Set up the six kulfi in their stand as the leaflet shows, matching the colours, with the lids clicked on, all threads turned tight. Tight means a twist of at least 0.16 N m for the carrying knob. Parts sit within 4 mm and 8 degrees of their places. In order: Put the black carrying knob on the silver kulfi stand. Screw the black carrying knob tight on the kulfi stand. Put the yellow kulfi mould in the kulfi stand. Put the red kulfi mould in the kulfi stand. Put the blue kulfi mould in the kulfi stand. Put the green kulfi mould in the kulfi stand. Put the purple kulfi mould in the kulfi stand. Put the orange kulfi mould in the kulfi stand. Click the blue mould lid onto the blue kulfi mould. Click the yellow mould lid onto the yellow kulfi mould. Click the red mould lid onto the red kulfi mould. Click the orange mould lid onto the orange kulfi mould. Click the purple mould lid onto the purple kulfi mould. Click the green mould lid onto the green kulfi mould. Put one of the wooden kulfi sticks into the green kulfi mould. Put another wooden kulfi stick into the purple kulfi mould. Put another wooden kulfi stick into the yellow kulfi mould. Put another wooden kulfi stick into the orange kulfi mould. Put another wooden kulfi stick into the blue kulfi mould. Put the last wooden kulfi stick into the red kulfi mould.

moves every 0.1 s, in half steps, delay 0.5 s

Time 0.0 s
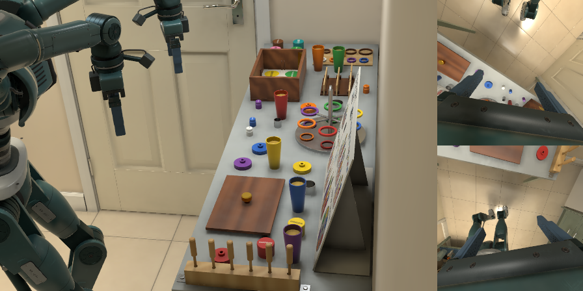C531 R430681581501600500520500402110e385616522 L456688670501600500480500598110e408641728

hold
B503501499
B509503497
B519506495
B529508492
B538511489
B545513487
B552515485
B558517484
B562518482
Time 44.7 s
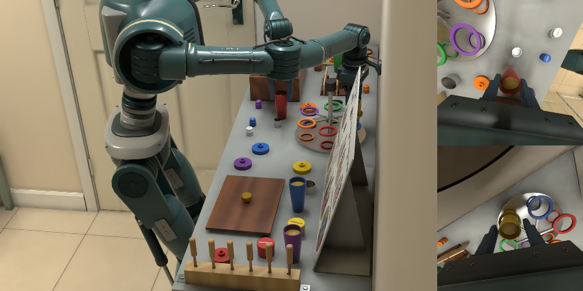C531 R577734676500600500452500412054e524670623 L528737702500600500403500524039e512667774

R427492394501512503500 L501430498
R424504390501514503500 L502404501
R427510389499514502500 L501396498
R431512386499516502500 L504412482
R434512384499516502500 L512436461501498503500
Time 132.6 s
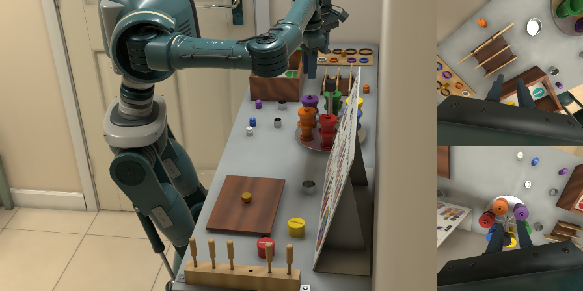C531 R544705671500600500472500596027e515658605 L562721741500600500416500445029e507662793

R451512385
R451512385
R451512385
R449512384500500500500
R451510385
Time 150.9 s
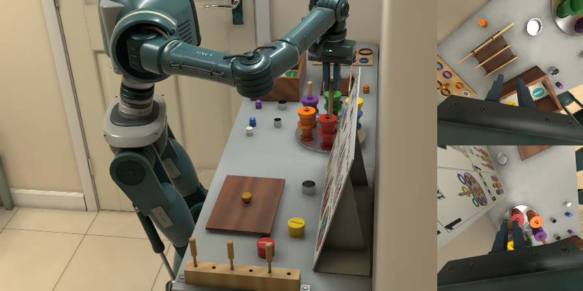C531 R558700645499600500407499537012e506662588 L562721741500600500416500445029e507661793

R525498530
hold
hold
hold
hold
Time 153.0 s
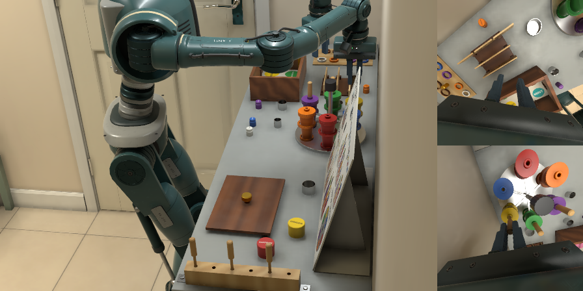C531 R577716675500600502403500524012e520665625 L562721741500600500416500445029e507661793

R500506500500500500515
hold
hold
hold
hold
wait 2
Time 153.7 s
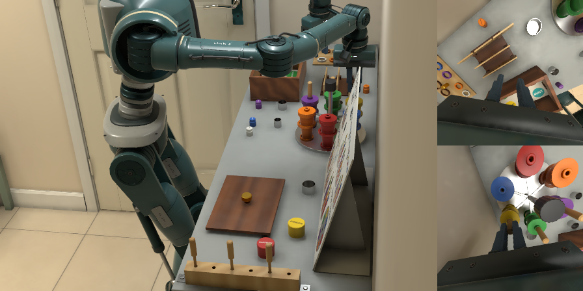C531 R577720676501600502403501524012e520668625 L562721741500600500416500445029e507661793

hold
hold
hold
R500464500
R496428494
R484412477
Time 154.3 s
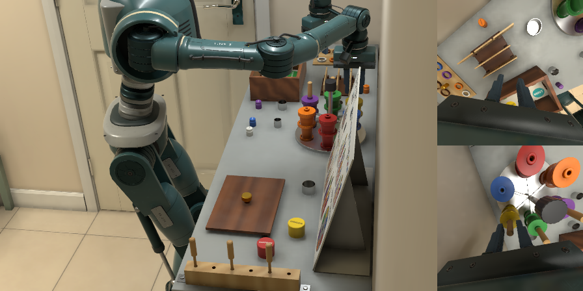C531 R577721675501600502403501524027e520669625 L562721741500600500416500445029e507661793

R468422456
R450444429
R434468411499500502500
R428488401
R426502400
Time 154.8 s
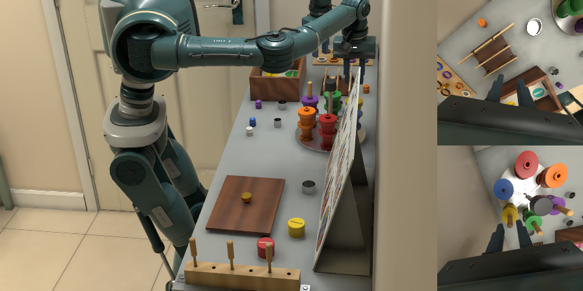C531 R576711675501600502403501524027e520665624 L562721741500600500416500445029e507661793

R426510400
R426514400
R426516400
R426516400
R426516400
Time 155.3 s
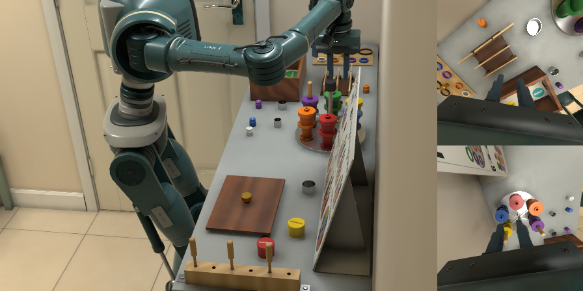C531 R561701653502600501403501524027e513661600 L562721741500600500416500445029e507661793

R426516400
R428516401
R428516401
R428516401
R428516401
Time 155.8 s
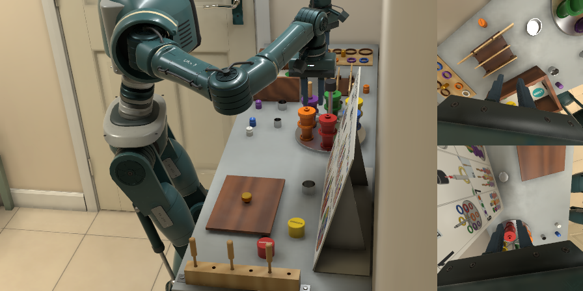C531 R541704627502600501403502524027e493664574 L562721741500600500416500445029e507661793

R428514401499500502500
R430514402
R430514402
R431514400e392484508
R429514399497500501500e404490516
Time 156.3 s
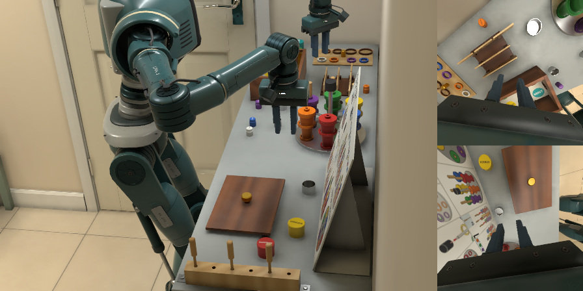C531 R522708601501600501403501524027e463663558 L562721741500600500416500445029e507661793

R431514400e413490520
R430514402e420486523
R428514401e428490525
R429514399e439494524
R431514400e452498521
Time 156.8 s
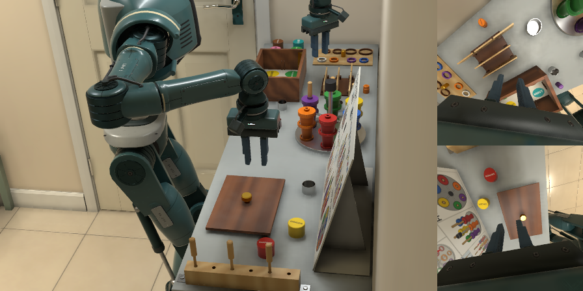C531 R503712574501600501403500524027e431658557 L562721741500600500416500445029e507661793

R433514401
R433514405497500501500
R443512421
R459508442
R479504470
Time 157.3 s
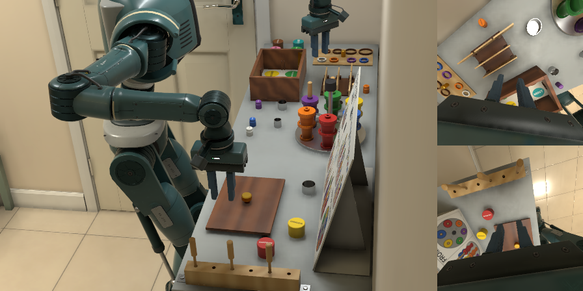C531 R483716548501600501403500524027e411656563 L562721741500600500416500445029e507661793

hold
R500500500
hold
R500502500
R500514500
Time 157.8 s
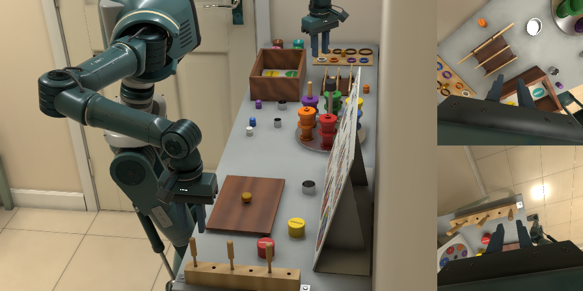C531 R469719528500600501403500524027e405655566 L562721741500600500416500445029e507661793

R497526501
R497536501e501512498
R500538500
R500532500
R500522500
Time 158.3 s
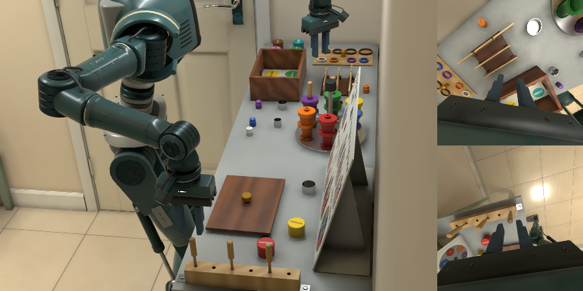C531 R468720527500600500403500524027e404655567 L562721741500600500416500445029e507661793

R500512500
hold
hold
R499500502500500500473
hold
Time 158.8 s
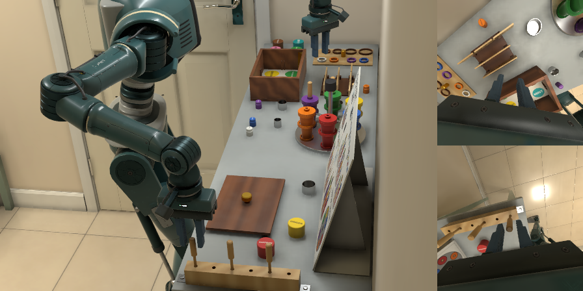C531 R468729527500600500403500524027e405656566 L562721741500600500416500445029e507661793

R500500500
hold
hold
hold
hold
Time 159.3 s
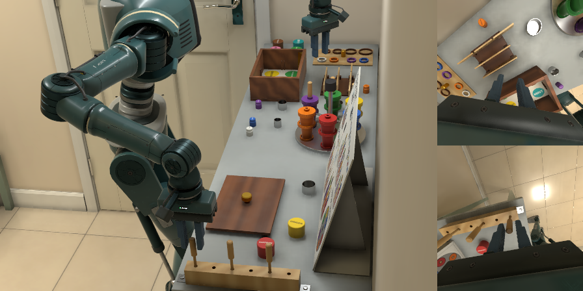C531 R468729527500600500403500524019e405657566 L562721741500600500416500445029e507661793

hold
R500464500
R501426498
R500400500e490492506
R504394500
R529412505
R557440512
R589468519
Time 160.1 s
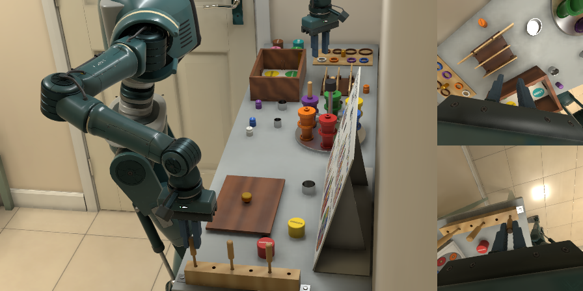C531 R468727527500600500403500524012e405656566 L562721741500600500416500445029e507661793

R611484523
R621494525e597522465
R623498531
R616500545
R606500560
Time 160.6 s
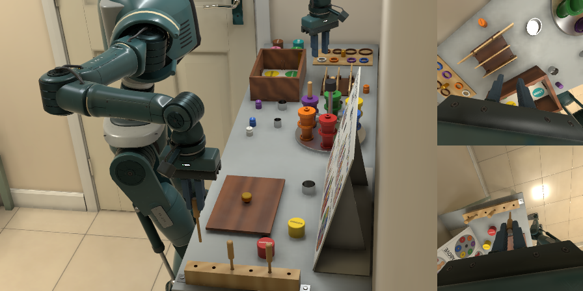C531 R474704529500600500403500524012e408653565 L562721741500600500416500445029e507661793

R590498579
R576500595
R557500607
R541498618
R528498622
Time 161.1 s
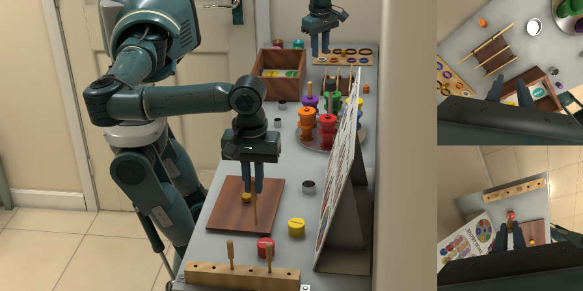C531 R504701537500600501403500524012e433657557 L562721741500600500416500445029e507661793

R523498622
R520500623
R520500623502500501500
R519500622
R519498622e575508523
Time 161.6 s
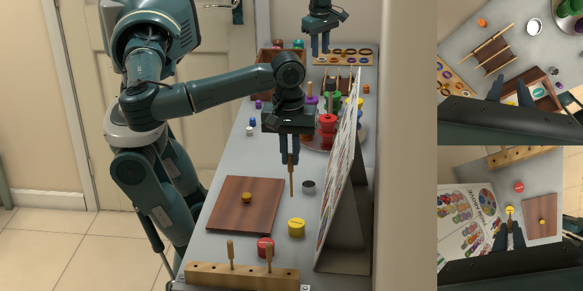C531 R523701562500600499403500524012e450661556 L562721741500600500416500445029e507661793

R520498623502500501500
R520498623
R520500623
R520500623
R519498622e584486565
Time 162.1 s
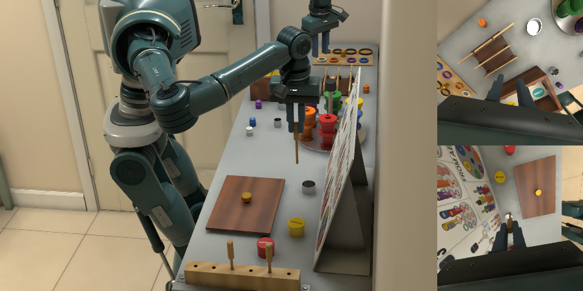C531 R529701595500600499403500524012e466665559 L562721741500600500416500445029e507661793

R519498622e578478569
R521498621e575476579
R519500616e567478581
R516498595e548480570 Le500494500
R511500570e534490554
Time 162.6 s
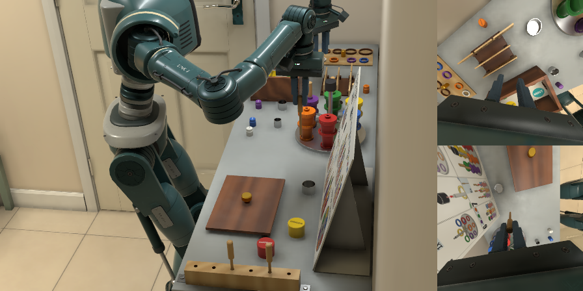C531 R535700628500600499403500524012e490667572 L562721741500600500416500445029e507662793

R507500537
R503500512
hold
hold
hold
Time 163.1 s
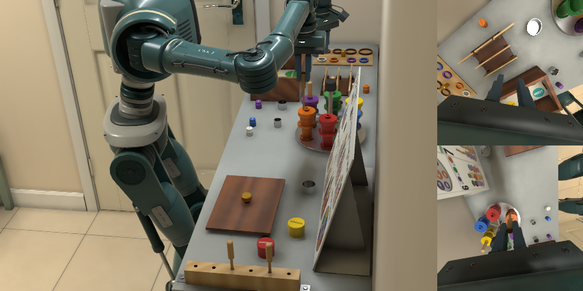C531 R541700658500600499403500524012e509660592 L562721742500600500416500445029e507661793

hold
R505506507497500501500
R511510514496500503500
R509512513
R505514507498500499500
R501518503
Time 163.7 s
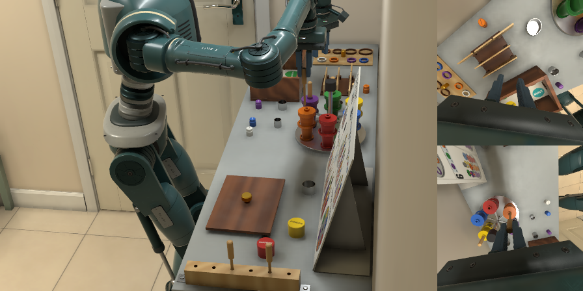C531 R541700663500600500403500524012e511660596 L562721741500600500416500445029e507661793

R500526500
R500542500
R500558500
R498564499
R500558500
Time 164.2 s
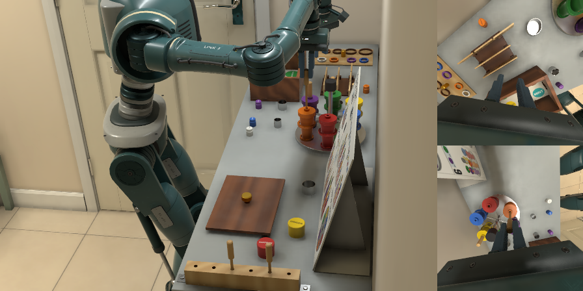C531 R543702665499600498403500524012e513661599 L562721741500600500416500445029e507661793

R500542500
R500526500
R500512500
hold
R500504500499498502500
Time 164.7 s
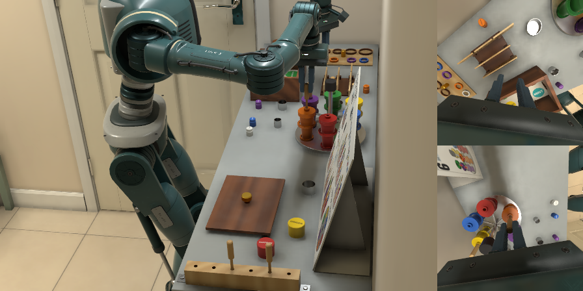C531 R543716665499600497403500524012e512668598 L562721741500600500416500445029e507661793

hold
hold
R498504499500500500515
hold
hold
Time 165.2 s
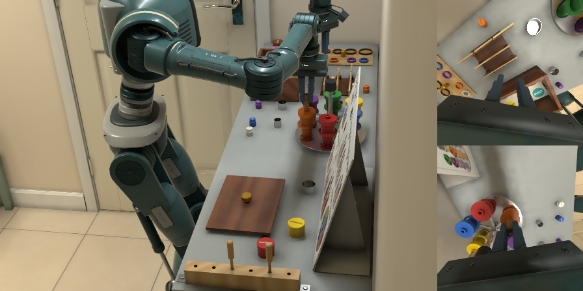C531 R543720665499600497403500524012e512670599 L562721741500600500416500445029e507661793

hold
R500500500
hold
hold
R500468500
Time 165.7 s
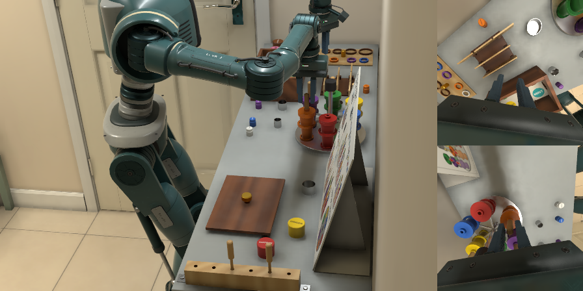C531 R543721665499600497403500523026e512670599 L562721741500600500416500445029e507661793

R498438495
R492438465
R485460430
R479482401
R473496385
R470506379
R471510377
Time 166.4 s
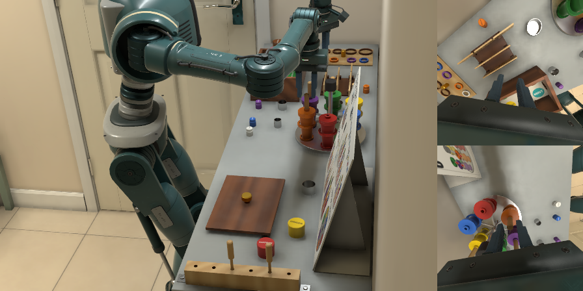C531 R543715665499600497403500523027e512667598 L562721741500600500416500445029e507661793

R472510378502502501500
R472510378
R472510380500500500500
R472508380
R472508378
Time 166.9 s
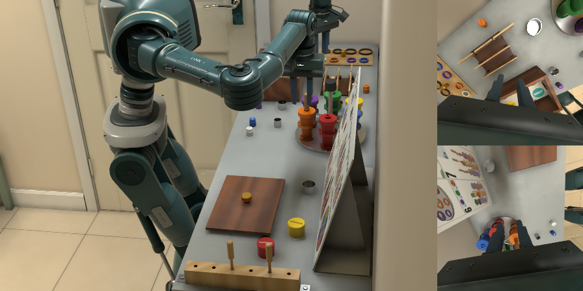C531 R537710639499600497403500523027e497665578 L562721741500600500416500445029e507661793

R472510378500500500500
R472510378
R473508376
R473510376
R472510378
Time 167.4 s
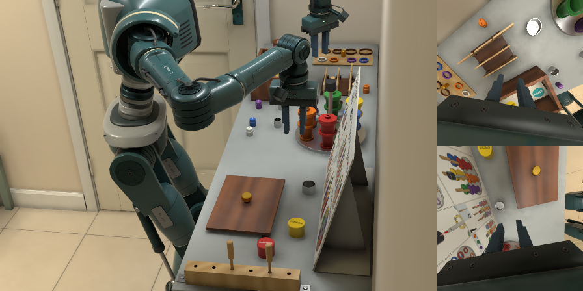C531 R529713607499600499403500524027e470665561 L562721741500600500416500445029e507661793

R472510378
R473508376
R472508375
R472508375499500497500
R472510378
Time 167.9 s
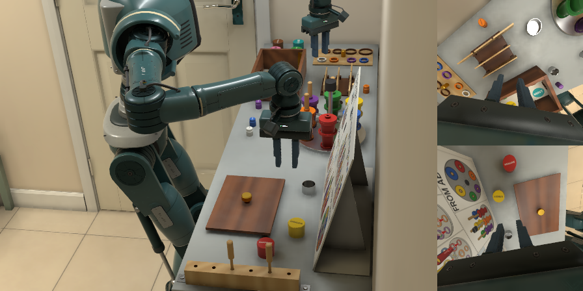C531 R521715574499600499403499524027e448662556 L562721741500600500416500445029e507661793

R473510382
R478508403
R486506429
R493502463
hold
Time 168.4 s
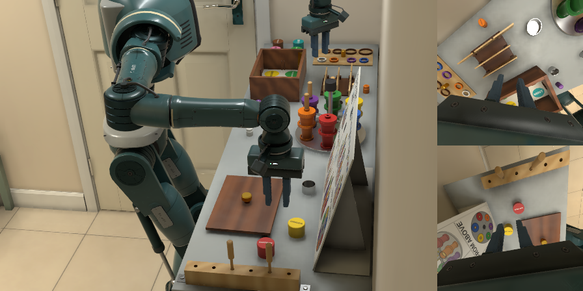C531 R513718541500600500403500524027e439660556 L562721741500600500416500445029e507661793

hold
hold
R499514502
R497528505
R497538505
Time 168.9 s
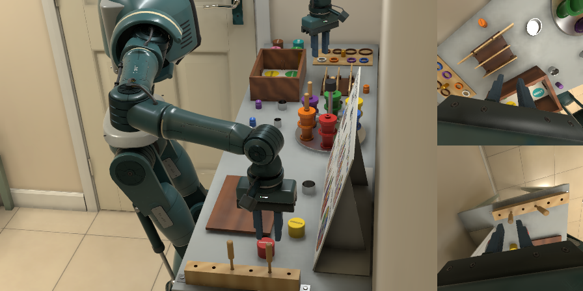C531 R508719519500600501403500524027e442660556 L562721741500600500416500445029e507661793

R499538502
R500532500
R500522500
R500510500
hold
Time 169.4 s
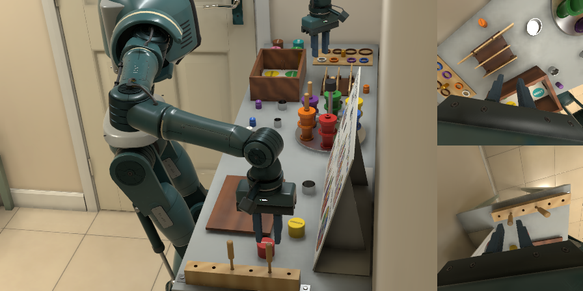C531 R507722519500600500403500524027e442660556 L562721741500600500416500445029e507661793

R500500500
R500502500500500500473
hold
hold
hold
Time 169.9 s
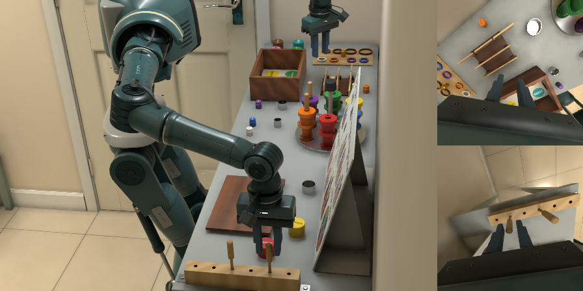C531 R507729520500600500403500524027e442661556 L562721741500600500416500445029e507661793

hold
hold
hold
hold
R500462500
R502422501
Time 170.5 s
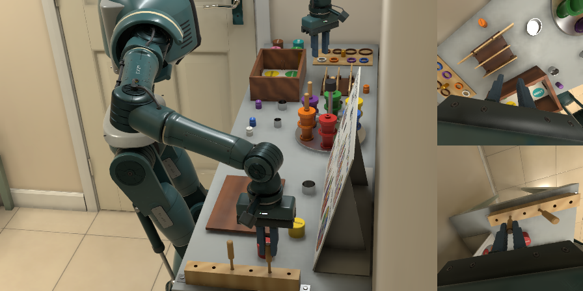C531 R507730520500600500403500524012e443661556 L562721741500600500416500445029e507661793

R500394500
R504390506
R513410533
R523440567
R533466598
R539480617
R541490626
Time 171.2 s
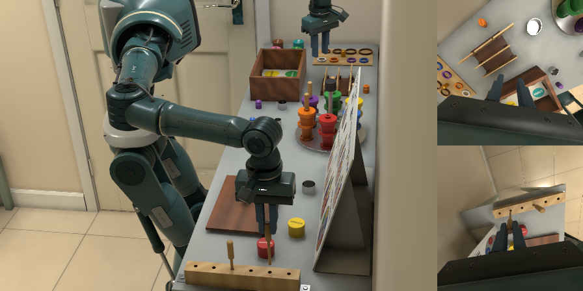C531 R507713520501600500403501524012e441660556 L562721741500600500416500445029e507661793

R543492627
R541494626
R541492626
R541492626504500502500
R542492625e574510512 Le502500501
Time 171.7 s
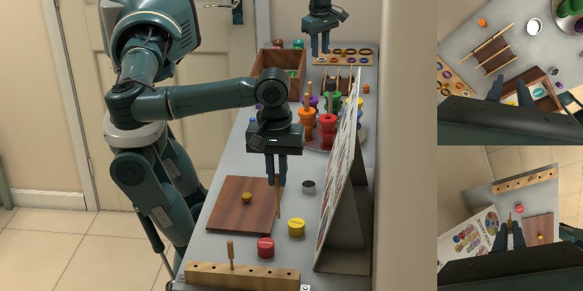C531 R515700542500600499403500524012e442659556 L562721741500600500416500445029e507661793

R542494625e579508516
R542492625e588508525
R543492623e594512535
R548490621e597508543
R553492619e597492552
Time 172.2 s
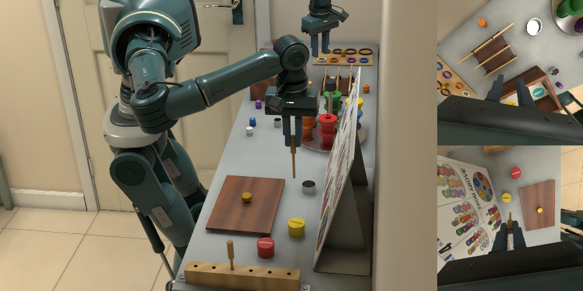C531 R526697575500600500403500524012e454662557 L562721741500600500416500445029e507661793

R558492615e592474558 Le502498501
R565492614e589468568 Le502498501
R569492609e587478578 Le502500501
R576492605e582472588
R580496601e574468596
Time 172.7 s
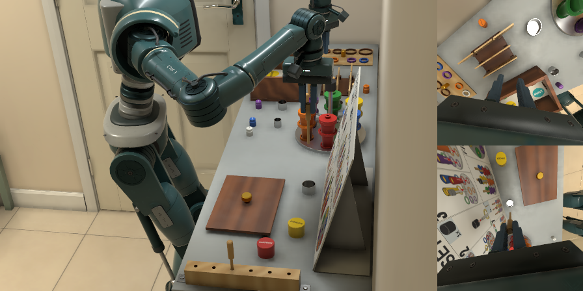C531 R539695607499600500403499524012e478665564 L562721741500600500416501445029e507661793

R584502598
R579514594
R560532569
R536544540
R517532515
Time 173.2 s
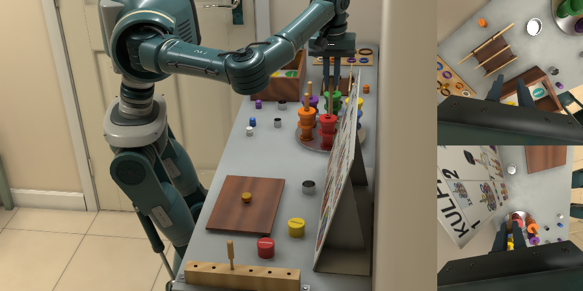C531 R557693637499600500403499524012e503658584 L562721741500600500416500445029e507661793

hold
R501502498501500498500
hold
R500500500
R499500502
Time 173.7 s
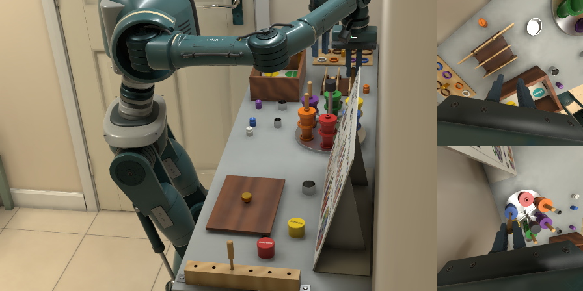C531 R572699655499600500403499524012e516656607 L562721741500600500416500445029e507662793

R499504511497500501500
R498510517495500502500
R498514517495500502500
R499514511
R499518502498500499500
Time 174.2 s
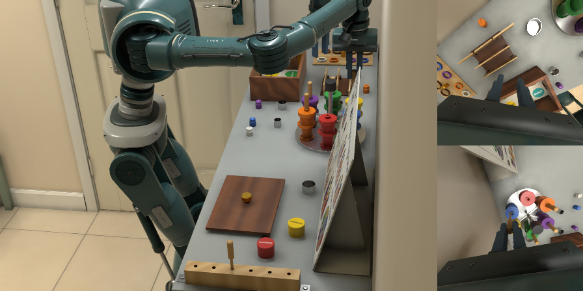C531 R573700655500600500403500524012e516657607 L562721741500600500416500445029e507662793

R500526500
R500544500
R500560500
R498564499
R498558499
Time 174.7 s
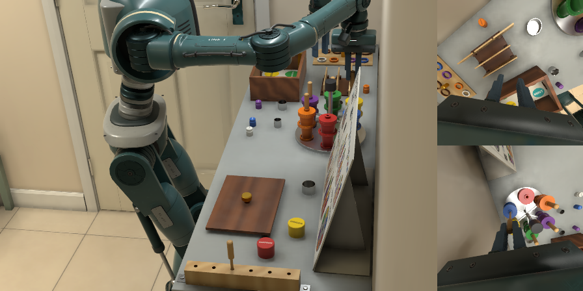C531 R572703659499600497403500524012e517658611 L562721741500600500416500445029e507662793

R500542500
R500526500
R500512500
hold
R500506500
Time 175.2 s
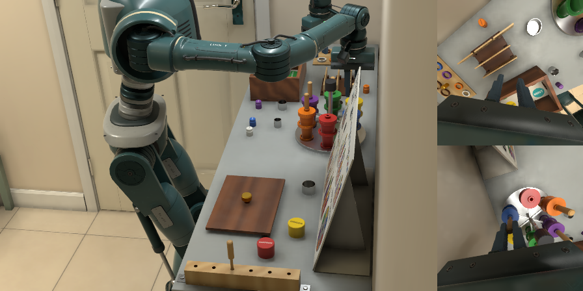C531 R572716658499600496403500524012e517664610 L562721741500600500416500445029e507662793

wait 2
R498504499
R500502500500500500515
R500500500
R500500500
hold
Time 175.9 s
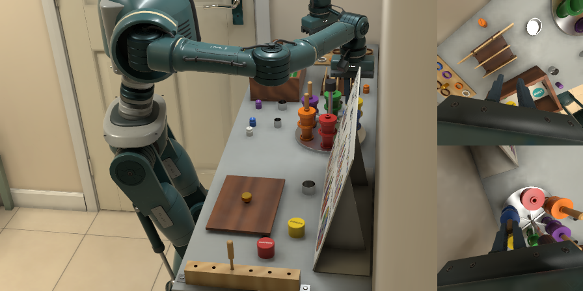C531 R573720659500600496403501524012e517667610 L562721741500600500416500445029e507662793

hold
hold
R500466500
R495434496
R476426475
R451442450
